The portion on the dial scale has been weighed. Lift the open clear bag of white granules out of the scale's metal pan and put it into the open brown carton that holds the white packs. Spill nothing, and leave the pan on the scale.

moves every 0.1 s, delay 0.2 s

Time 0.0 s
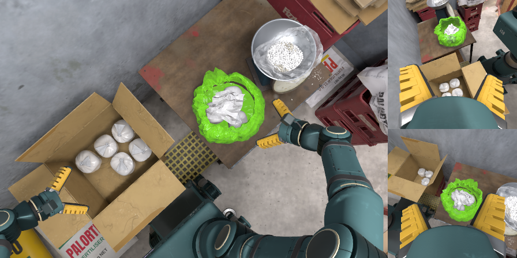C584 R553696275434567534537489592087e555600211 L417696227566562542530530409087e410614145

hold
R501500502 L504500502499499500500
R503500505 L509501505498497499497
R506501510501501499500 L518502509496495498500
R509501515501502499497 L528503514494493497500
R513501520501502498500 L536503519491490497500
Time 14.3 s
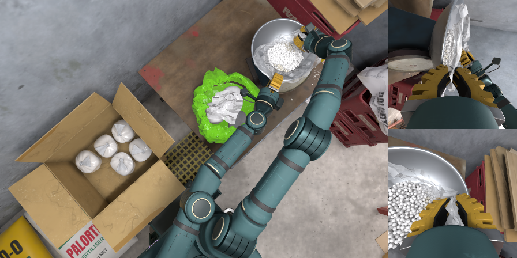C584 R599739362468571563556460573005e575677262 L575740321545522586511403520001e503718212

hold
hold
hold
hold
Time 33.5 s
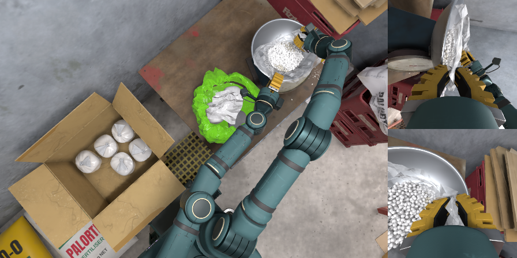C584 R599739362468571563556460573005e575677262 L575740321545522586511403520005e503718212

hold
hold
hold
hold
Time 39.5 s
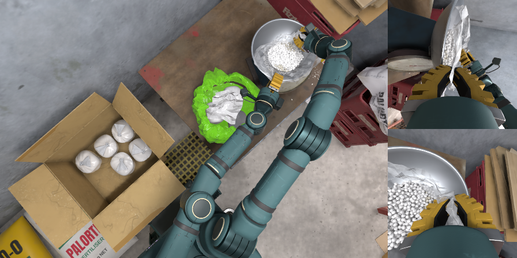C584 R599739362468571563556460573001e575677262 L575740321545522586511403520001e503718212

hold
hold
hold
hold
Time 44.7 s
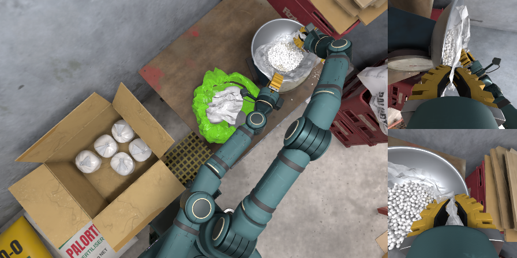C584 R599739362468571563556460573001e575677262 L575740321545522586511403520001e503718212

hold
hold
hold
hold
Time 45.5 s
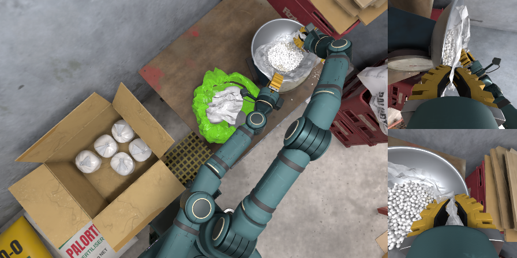C584 R599739362468571563556460573001e575677262 L575740321545522586511403520001e503718212

hold
hold
R500500500500500500497 L500500500500500500497
hold
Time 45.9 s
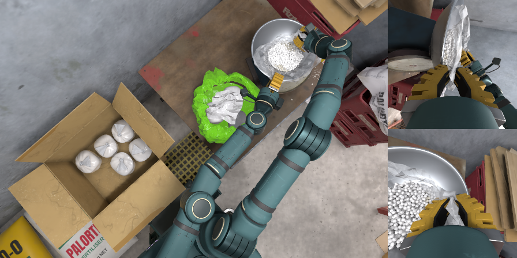C584 R599739362468571563556460573006e575677262 L575740321545522586511403520006e503718212

hold
R500500500500500500507 L500500500500500500507
hold
hold
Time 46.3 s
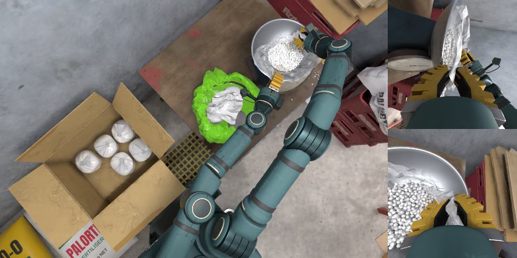C584 R599739362468571563556460573000e575678262 L575740321545522586511403520004e503718212

hold
hold
hold
hold
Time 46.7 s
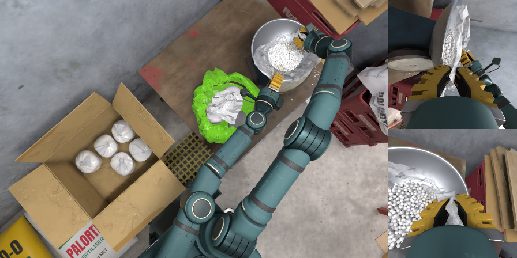C584 R599739362468571563556460573005e575678262 L575740321545522586511403520005e503718212

hold
hold
hold
hold
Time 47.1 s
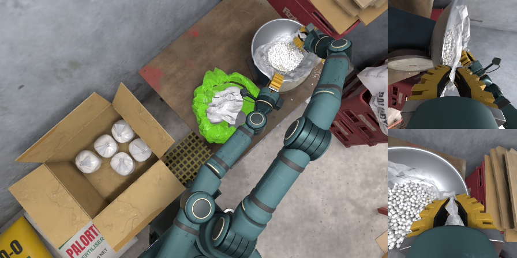C584 R599739362468571563556460573005e575677262 L575740321545522586511403520005e503718212

hold
hold
hold
hold
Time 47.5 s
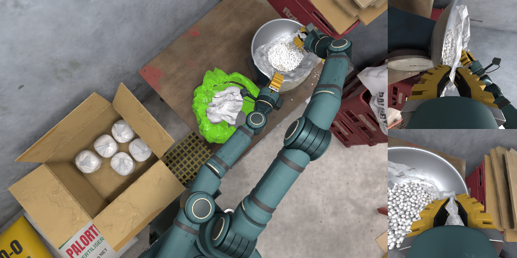C584 R599739362468571563556460573005e575677262 L575740321545522586511403520005e503718212

hold
hold
hold
hold
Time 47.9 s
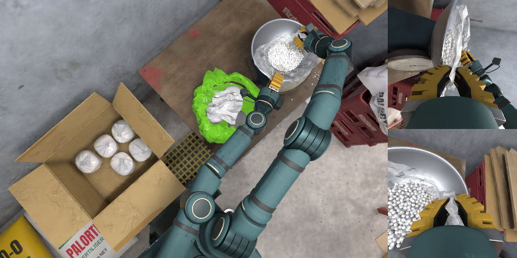C584 R599739362468571563556460573005e575678262 L575740321545522586511403520005e503718212

hold
hold
hold
hold
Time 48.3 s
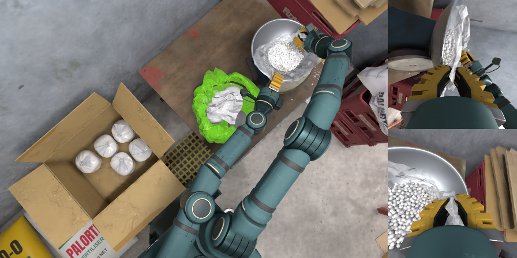C584 R599739362468571563556460573005e575678262 L575740321545522586511403520005e503718212

hold
hold
hold
hold
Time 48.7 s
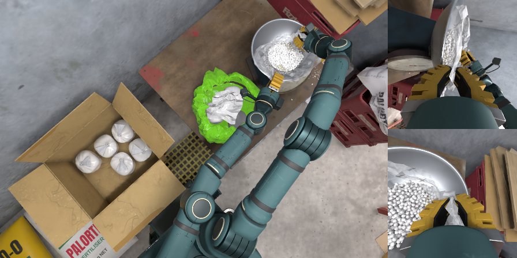C584 R599739362468571563556460573005e575677262 L575740321545522586511403520005e503718212

hold
hold
hold
hold
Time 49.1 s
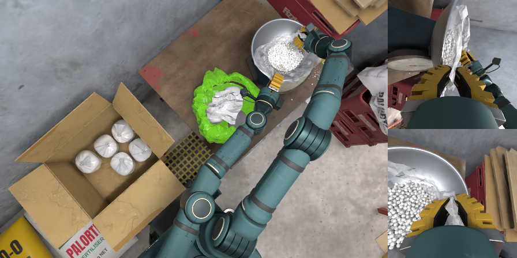C584 R599739362468571563556460573005e575678262 L575740321545522586511403520005e503718212

hold
hold
hold
hold
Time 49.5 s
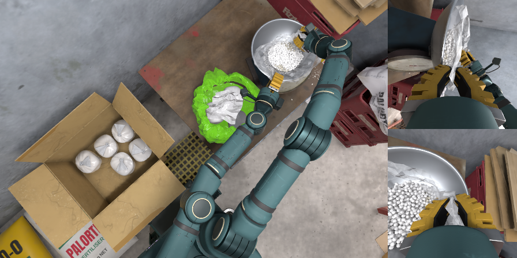C584 R599739362468571563556460573005e575678262 L575740321545522586511403520005e503718212

hold
hold
L500500500500500500513
hold
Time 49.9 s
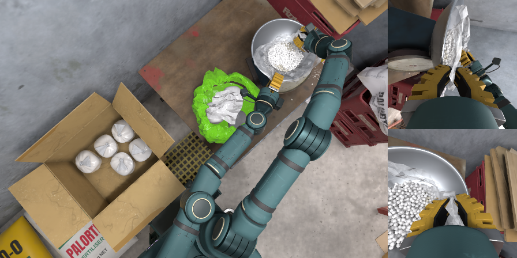C584 R599739362468571563556460573005e575678262 L575740321545522586511403520005e503718212

hold
hold
hold
hold
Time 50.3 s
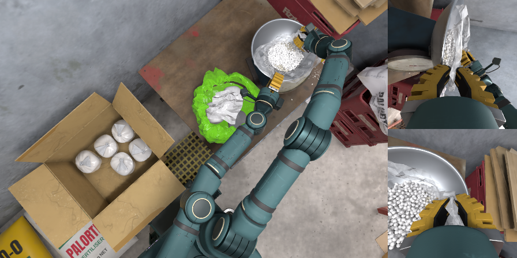C584 R599739362468571563556460573005e575678262 L575740321545522586511403520018e503718212

hold
hold
L500500500500500500480
hold
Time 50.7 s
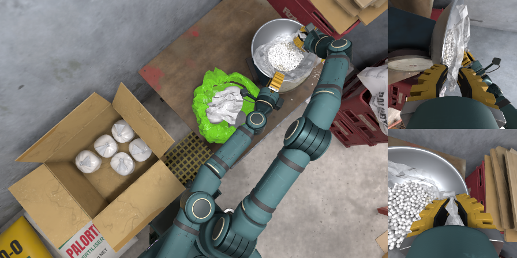C584 R599739362468571563556460573005e575678262 L575740321545522586511403520019e503718212

hold
hold
hold
hold
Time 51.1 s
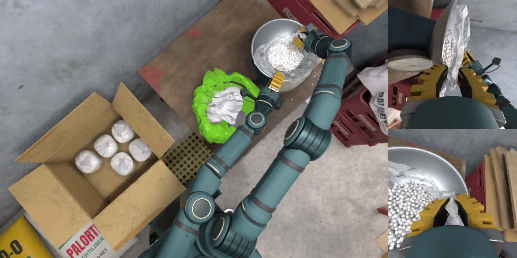C584 R599739362468571563556460573005e575678262 L575740321545522586511403520019e503718212

hold
hold
hold
hold
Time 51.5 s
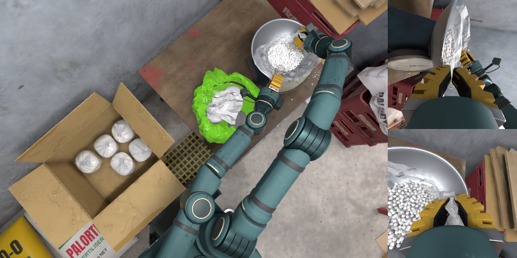C584 R599739362468571563556460573005e575678262 L575740321545522586511403520000e503718212

hold
hold
hold
hold
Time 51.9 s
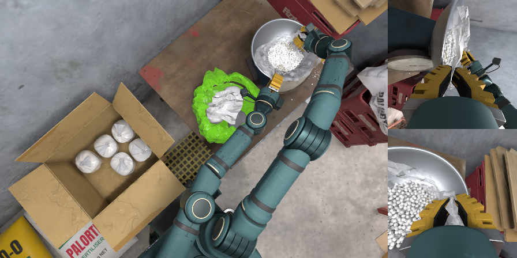C584 R599739362468571563556460573005e575678262 L575740321545522586511403520000e503718212

hold
hold
hold
hold
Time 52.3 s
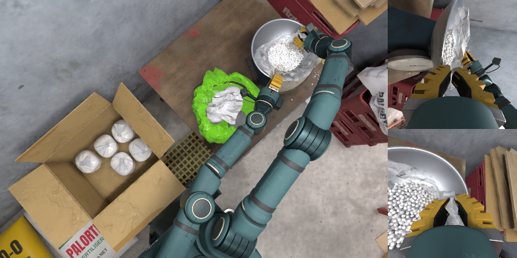C584 R599739362468571563556460573005e575678262 L575740321545522586511403520000e503718212

hold
hold
hold
hold
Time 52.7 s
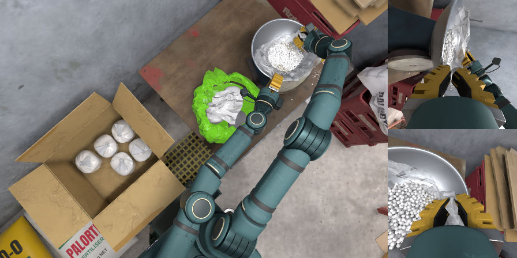C584 R599739362468571563556460573005e575678262 L575740321545522586511403520000e503718212

hold
hold
hold
hold
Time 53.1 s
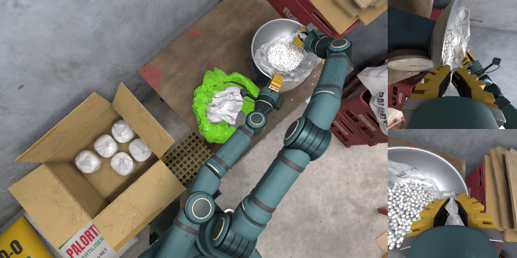C584 R599739362468571563556460573005e575678262 L575740321545522586511403520000e503718212

hold
hold
hold
hold
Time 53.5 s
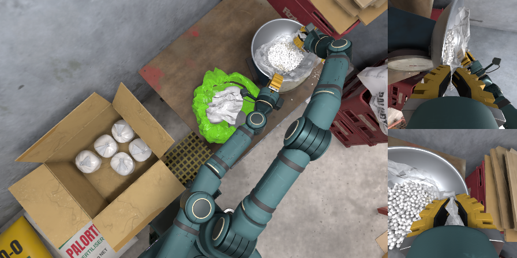C584 R599739362468571563556460573005e575678262 L575740321545522586511403520000e503718212

hold
hold
hold
hold
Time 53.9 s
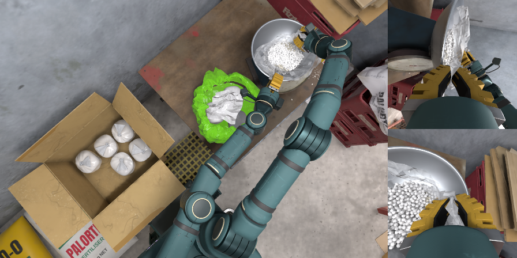C584 R599739362468571563556460573005e575678262 L575740321545522586511403520000e503718212

hold
hold
hold
hold
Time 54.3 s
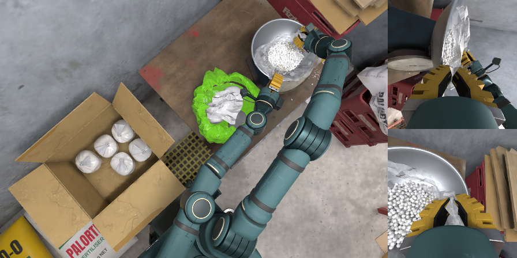C584 R599739362468571563556460573005e575678262 L575740321545522586511403520000e503718212

hold
hold
hold
hold
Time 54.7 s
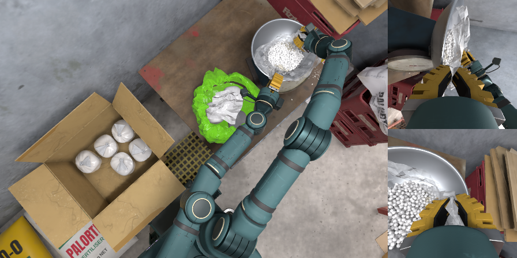C584 R599739362468571563556460573005e575678262 L575740321545522586511403520000e503718212

hold
hold
hold
hold
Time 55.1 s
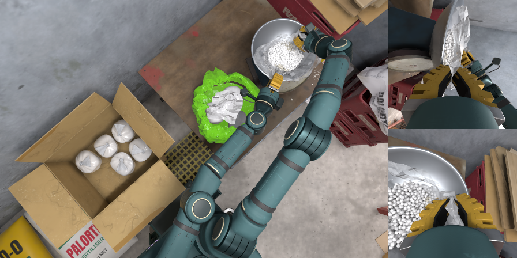C584 R599739362468571563556460573005e575678262 L575740321545522586511403520000e503718212

hold
hold
hold
hold
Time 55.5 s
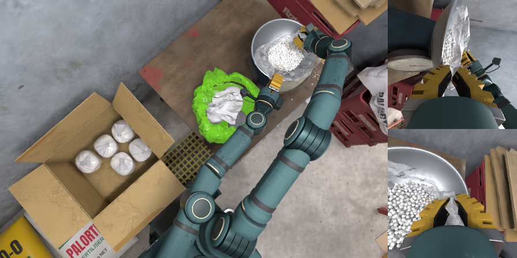C584 R599739362468571563556460573005e575678262 L575740321545522586511403520000e503718212

hold
hold
R500500500500500500513
hold
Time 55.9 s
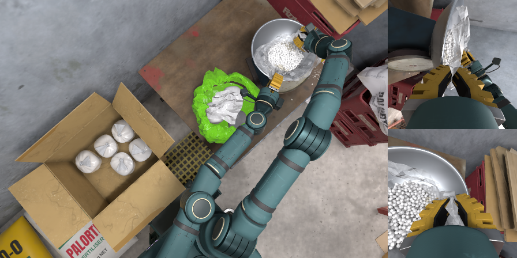C584 R599739362468571563556460573005e575678262 L575740321545522586511403520000e503718212

hold
hold
hold
hold
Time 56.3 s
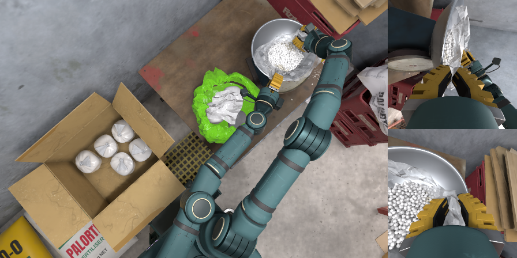C584 R599739362468571563556460573020e575678262 L575740321545522586511403520000e503718212

R500500500500500500480
hold
hold
hold
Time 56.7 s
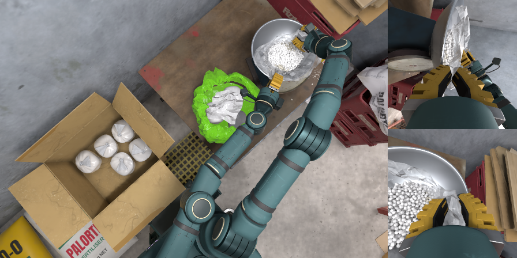C584 R599739362468571563556460573020e575678262 L575740321545522586511403520000e503718212

hold
hold
hold
hold
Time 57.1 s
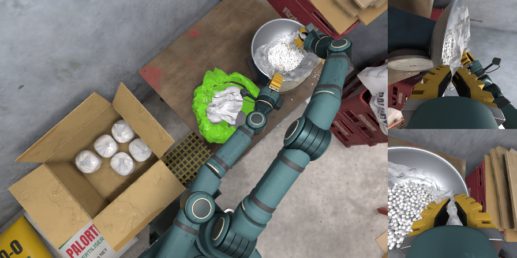C584 R599739362468571563556460573000e575678262 L575740321545522586511403520000e503718212

hold
hold
hold
hold
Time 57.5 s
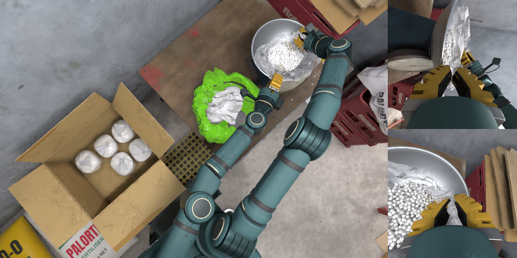C584 R599739362468571563556460573000e575678262 L575740321545522586511403520000e503718212

hold
hold
hold
hold
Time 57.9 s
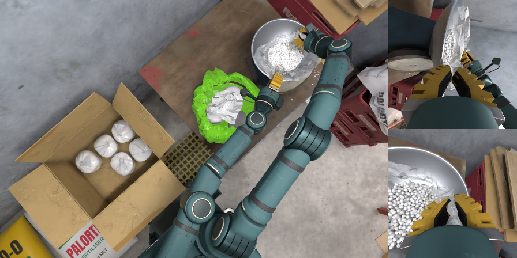C584 R599739362468571563556460573000e575678262 L575740321545522586511403520000e503718212

hold
hold
hold
hold
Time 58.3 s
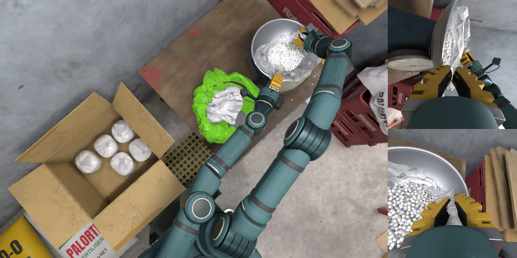C584 R599739362468571563556460573000e575678262 L575740321545522586511403520000e503718212

hold
hold
hold
hold
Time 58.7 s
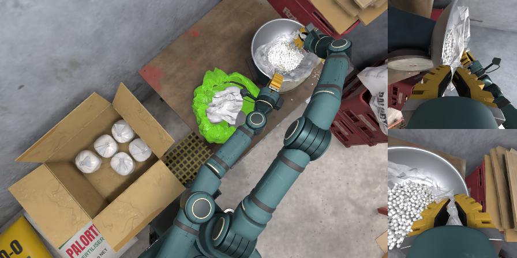C584 R599739362468571563556460573000e575678262 L575740321545522586511403520000e503718212

hold
hold
hold
hold
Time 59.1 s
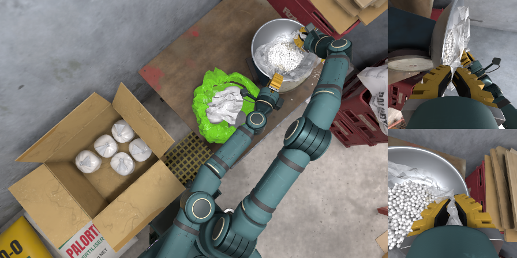C584 R599739362468571563556460573000e575678262 L575740321545522586511403520000e503718212

hold
hold
hold
hold
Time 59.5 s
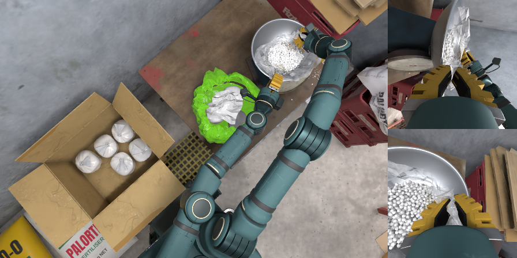C584 R599739362468571563556460573000e575678262 L575740321545522586511403520000e503718212

hold
hold
hold
hold
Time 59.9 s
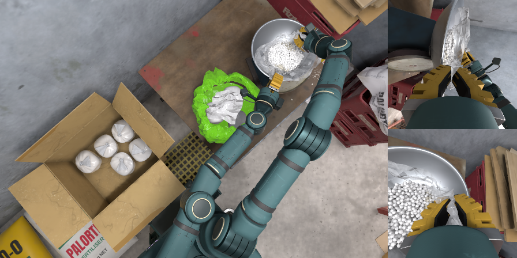C584 R599739362468571563556460573000e575678262 L575740321545522586511403520000e503718212

hold
hold
hold
hold
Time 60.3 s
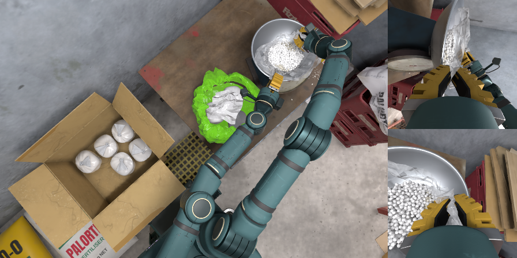C584 R599739362468571563556460573000e575678262 L575740321545522586511403520000e503718212

hold
hold
hold
hold
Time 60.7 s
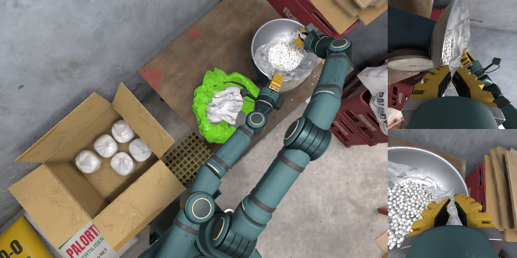C584 R599739362468571563556460573000e575678262 L575740321545522586511403520000e503718212

hold
hold
hold
hold
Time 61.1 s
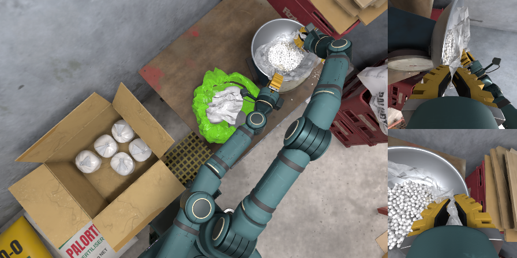C584 R599739362468571563556460573000e575678262 L575740321545522586511403520000e503718212

hold
hold
hold
hold
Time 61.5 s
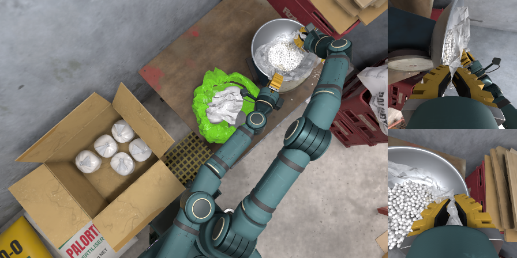C584 R599739362468571563556460573000e575678262 L575740321545522586511403520000e503718212

hold
hold
hold
hold
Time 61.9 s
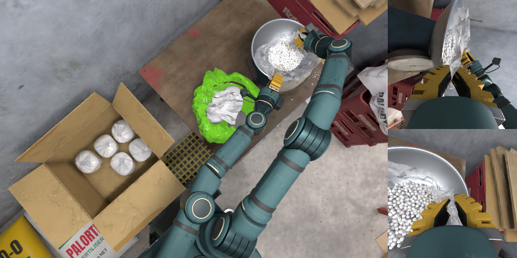C584 R599739362468571563556460573000e575678262 L575740321545522586511403520000e503718212

hold
hold
hold
hold
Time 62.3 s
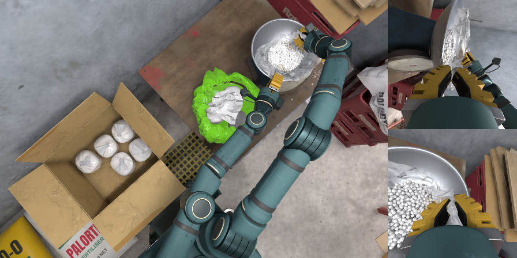C584 R599739362468571563556460573000e575678262 L575740321545522586511403520000e503718212

hold
hold
hold
hold
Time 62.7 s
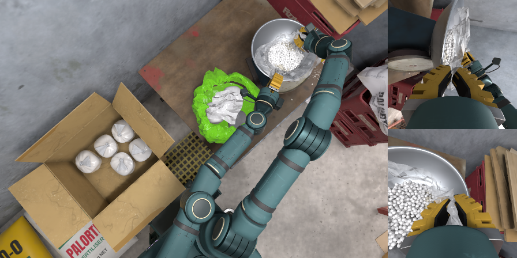C584 R599739362468571563556460573000e575678262 L575740321545522586511403520000e503718212

hold
hold
hold
hold
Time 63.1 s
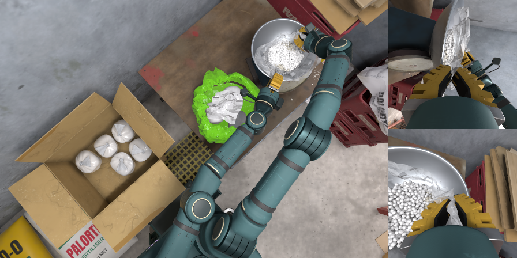C584 R599739362468571563556460573000e575678262 L575740321545522586511403520000e503718212

hold
hold
hold
hold
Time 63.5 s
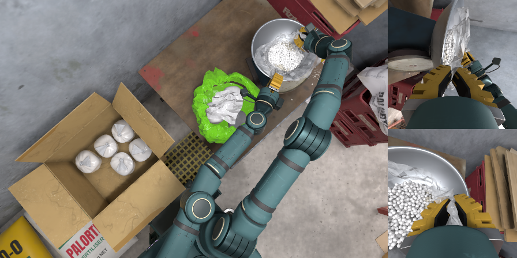C584 R599739362468571563556460573000e575678262 L575740321545522586511403520000e503718212

hold
hold
hold
hold
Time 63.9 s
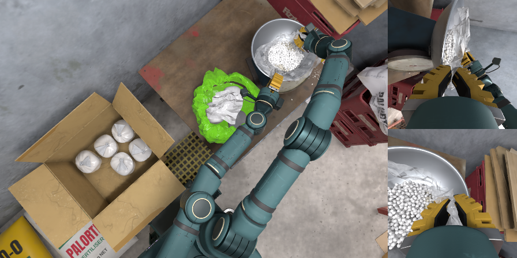C584 R599739362468571563556460573000e575678262 L575740321545522586511403520000e503718212

hold
hold
hold
hold
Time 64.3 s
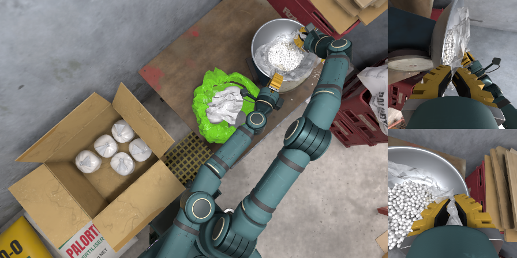C584 R599739362468571563556460573000e575678262 L575740321545522586511403520000e503718212

hold
hold
hold
R499500499 L498502496
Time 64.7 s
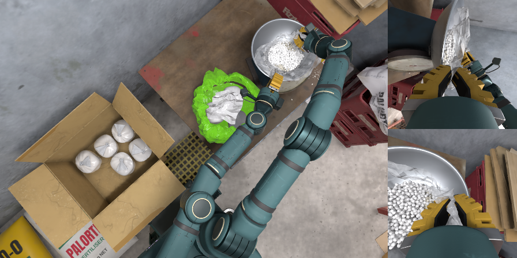C584 R599739362468571563556460573000e575678262 L575740321545522586511403520000e503718212

R499500498 L496502492e474502512
R498499497 L494500489e468505512
R498498495 L493500487e470505511
R498499495 L493500487
